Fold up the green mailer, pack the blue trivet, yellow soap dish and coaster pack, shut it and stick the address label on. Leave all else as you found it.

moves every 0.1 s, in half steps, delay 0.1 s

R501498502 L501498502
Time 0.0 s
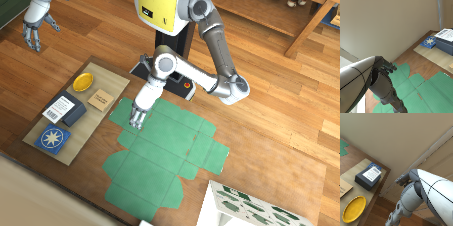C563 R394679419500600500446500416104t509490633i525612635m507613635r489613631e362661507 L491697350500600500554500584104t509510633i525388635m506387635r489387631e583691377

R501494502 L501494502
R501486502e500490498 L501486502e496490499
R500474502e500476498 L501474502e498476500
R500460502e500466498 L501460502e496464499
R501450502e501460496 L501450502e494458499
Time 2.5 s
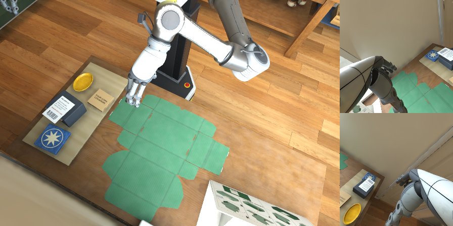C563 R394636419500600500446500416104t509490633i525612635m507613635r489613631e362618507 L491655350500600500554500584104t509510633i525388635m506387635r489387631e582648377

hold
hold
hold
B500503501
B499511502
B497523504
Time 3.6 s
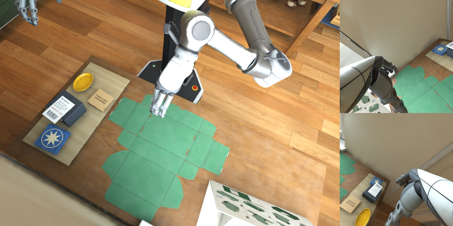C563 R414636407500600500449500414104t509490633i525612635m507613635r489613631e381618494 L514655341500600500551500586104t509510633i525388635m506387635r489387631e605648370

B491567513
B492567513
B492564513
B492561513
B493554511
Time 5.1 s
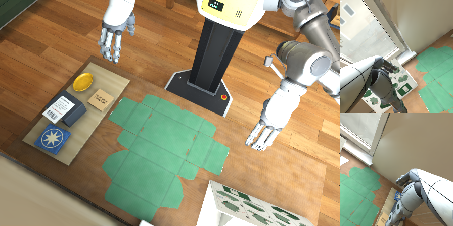C563 R477636376500600500456500410104t509490633i525612635m507613635r489613631e437618460 L581654318500600500544500590104t509510633i525388635m506387635r489387631e669648354

hold
L499498504
hold
hold
hold
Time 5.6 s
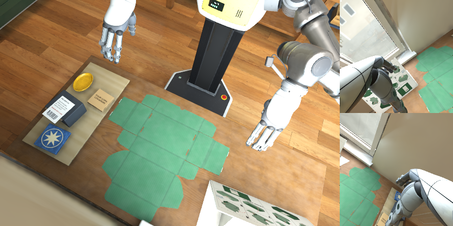C563 R477636376500600500456500410104t509490633i525612635m507613635r489613631e437618460 L581655318500600500544500590104t509510633i525388635m506387635r489387631e669648354

Li499500500m500507500r500502500
Li496500500m499528494r499521500
Li493500500m499554474r499555485
Li493500500m500555451r500563458
Lm501534457r501545444
Lm501512476r502516457
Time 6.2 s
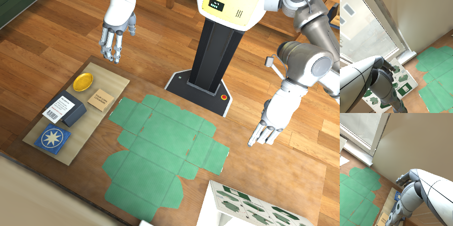C563 R477636376500600500456500410104t509490633i525612635m507613635r489613631e437618461 L581655318500600500544500590076t509510633i518388635m506448599r488450604e669648354

Lm501503492
Lm500501494r501500494
hold
Lr500500498
hold
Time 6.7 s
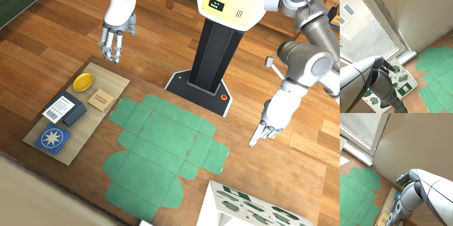C563 R477636376500600500456500410104t509490633i525612635m507613635r489613631e437618461 L581655318500600500544500590073t509510633i517388634m506453581r490456572e669648354

hold
L493504504500504500500
L473522508505518497500e483504494
L441548515510536492500e470504489
L410574524513556491500e452508484
L382598537514574493500e439510481
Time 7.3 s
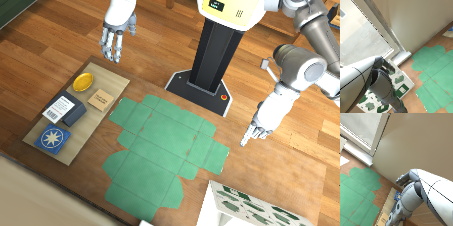C563 R477636376500600500456500410104t509490633i525612635m507613635r489613631e437618460 L573662320505600505560493580073t509510633i517388634m506453580r489456571e663649352

L366620554513586497500e429510481
L363630564512590503500e420506481
L370634571508588508500e415504484
L380634570505582514500e413502487
L397626562500572518500e416502492
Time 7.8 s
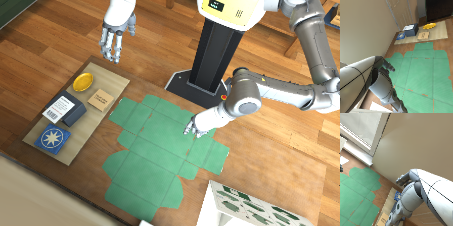C563 R477636376500600500456500410104t509490633i525612635m507613635r489613631e437618460 L539695335513599508598486514073t509510633i517388634m506453580r489456571e642649347

L417614548495562521500e423500496
L438596535491548520500e437494497
L456574520488534518500e449498500
L473552510488524514500e463498501
L486528505494514509500e479496501
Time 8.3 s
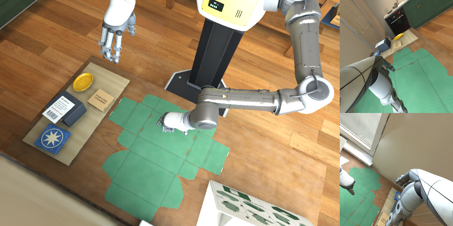C563 R477636376500600500456500410104t509490633i525612635m507613635r489613631e437618461 L520721344501600499595499468073t509510633i517388634m506453580r489456571e627648347

hold
hold
hold
hold
hold
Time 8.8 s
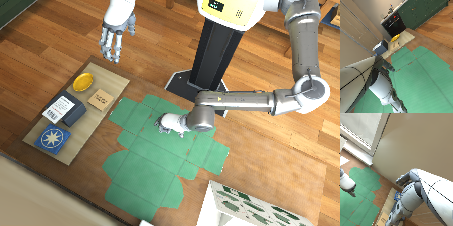C563 R477636376500600500456500410104t509490633i525612635m507613635r489613631e437618461 L519724344498600497594501465073t509510633i517388634m506453580r489456571e626648347

hold
hold
L503496503
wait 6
Rm500499500
Ri498500500m499487501r500493501
Ri495500500m498454486r499465497
Ri493500499m499442464r500435471
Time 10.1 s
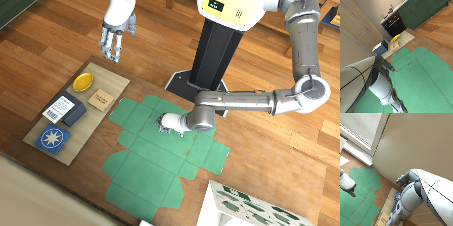C563 R477636376500600500456500410097t509490633i523612635m505595635r488602632e437618461 L519723344498600497594501465073t509510633i517388634m506453580r489456571e626647347

Ri494500499m501452451r500442448
Rm502479463r503469446
Rm501494483r501493467
Ri499500500m501498493
Rm500500495r500500497
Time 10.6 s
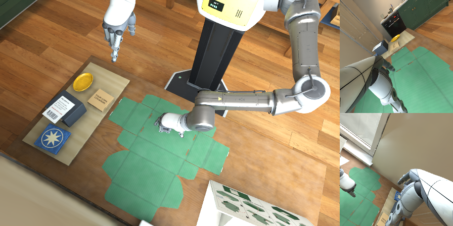C563 R477636376500600500456500410073t509490633i517612634m507547585r489543572e437618461 L519723344498600497594501465073t509510633i517388634m506453580r489456571e626647347

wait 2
Rm500500499
hold
R506502501500500498500
R514512501502502492500
R524524502504502484500e502514492
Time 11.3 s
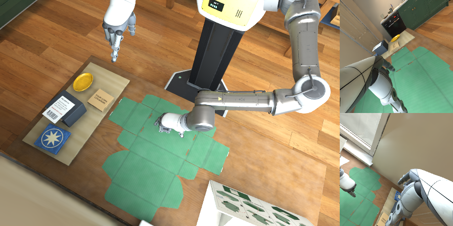C563 R477636376501600500456501410073t509490633i516612634m507547580r489544572e437618460 L519723344498600497594501465073t509510633i517388634m506453580r489456571e626647347

R536538503508504477500e501512494
R549548503510506467500e502518492
R560558506514510458500e499532494
R569566511518516451500e500536492 Le496502501
R581572515524522442500e500544492
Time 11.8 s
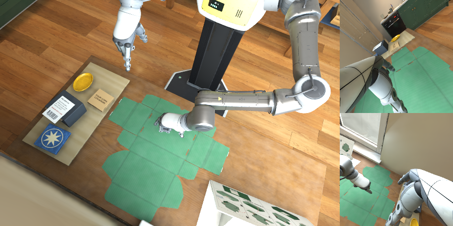C563 R490649377529595509453522415073t509490633i516612634m507547580r489544572e437625459 L519723344498600497594501465073t509510633i517388634m506453580r489456571e626647347

R588570519532528434500e501550494
R593568522540536427500e503552495
R595564523549546423500e505558495
R594556519560556422500e507562496
R587552513575564419500e508570500
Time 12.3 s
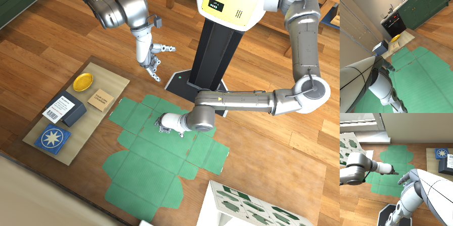C563 R516665382583554516461576449073t509490633i516612634m507547580r489544572e437638459 L519723344498600497594501465073t509510633i517388634m506453580r489456571e626647347

R578550502587570420500e510572502
R564556491601578421500e510576511
R548566479613582424500e513580513
R534580469622584429500e517582516
R524596460629588434500e519578515 L501498502
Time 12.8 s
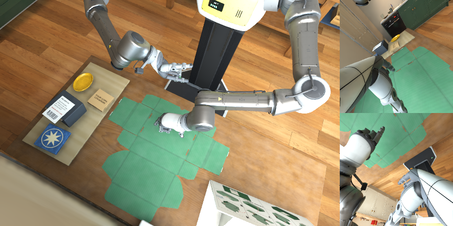C563 R534678377594492466523588541073t509490633i516612634m507547580r489544572e440657461 L519723344498600497594501465073t509510633i517388634m506453580r489456571e626647347

R519610455629588441500e521574513
R519616455626588446500e525568508
R519606457614586453500
R519586463595582463500
R518566469579576470500
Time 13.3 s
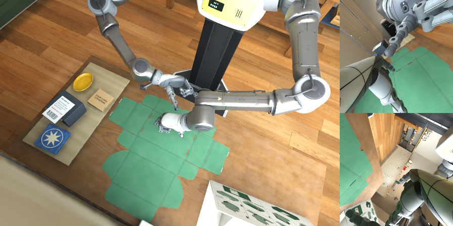C563 R536707363543530415589497545073t509490633i516612634m507547580r489544572e446672462 L519723344498600497594501465073t509510633i517388634m506453580r489456571e626647347

R515546473568574473500
R511534480560572473500e522528485
R509528490554572472500e525528483
R504526499550572471500e524526485
R500524508546572470500e524526485
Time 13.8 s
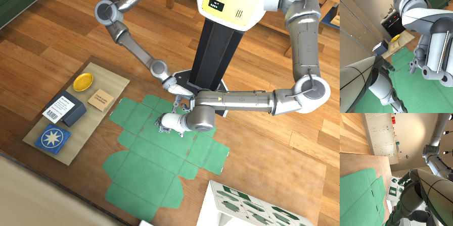C563 R537721358504572431589466470073t509490633i516612634m507547580r489544572e452679458 L519723344498600498594501465073t509510633i517388634m506453580r489456571e626647347

R498520516542572471500e524524485
R497518522536570472500e525522483
R495514528531568475500e523520483
R493512531528566478500e523520483
R492508535524564479500e525518483
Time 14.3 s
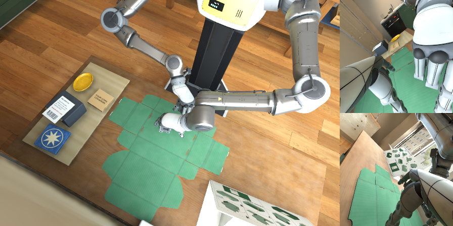C563 R536727364493592462542468415073t509490633i516612634m507547580r489544572e457685455 L519723344498600498594501465073t509510633i517388634m506453580r489456571e626648347

R491504537519560482500e522514485
R491502537516556485500e520512484
R490500535513552489500e520512484
R490498535511548490500e518512486
R488496534508542494500e515508487
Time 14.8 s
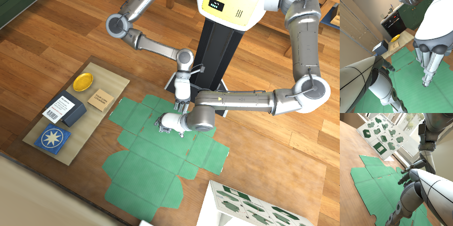C563 R533729374494598481489480403073t509490633i516612634m507547580r489544572e462689453 L519723344498600498594501465073t509510633i517388634m506453580r489456571e626647347

R491494531505536495500e515508489
R492492527505532497500e513506489
R492494523504526499500e511504490
R494494517502520499500e508502492
R497494514502514500500e508502494
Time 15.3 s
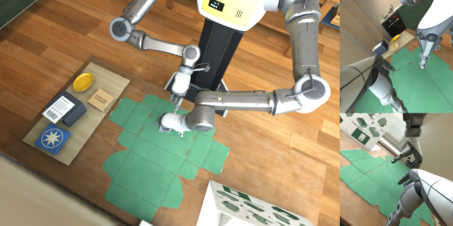C563 R530728381494599487461486409073t509490633i516612634m507547580r489544572e465691451 L519723344498600498594501465073t509510633i517388634m506453580r489456571e626647347

R498496510500510500500e505502495
hold
hold
hold
hold
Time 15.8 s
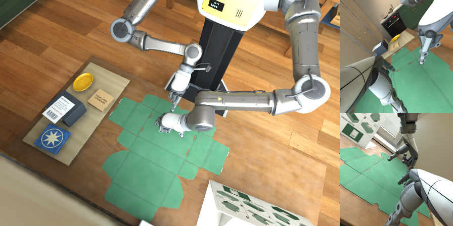C563 R530728383494599487455486412073t509490633i516612634m507547580r489544572e465691451 L519723344498600498594501465073t509510633i517388634m506453580r489456571e626647347

hold
hold
R501496504
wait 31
R502504500t500504501i500497502 L502538500i500501500
R502512500i500493502 L502578500
R500516502t501506500i500493501 L504590501
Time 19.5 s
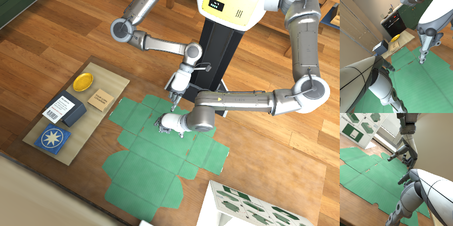C563 R530729383494599487456486412071t509492634i516611635m507547580r489544572e466692451 L519729344498600498594501465073t509510633i517389634m506453580r489456571e624653348

R500514502t500503501r500500499 L502578500i500499500
R501514502t500503501i500501500m500500497r500500497 L502564500
R502512500t500501500i500507498m500499500r500499500 L501548502
R502512500t501505499i500503498m500500501r500500501 L503526503
R500514500t501507499i500498498 Lt500498501
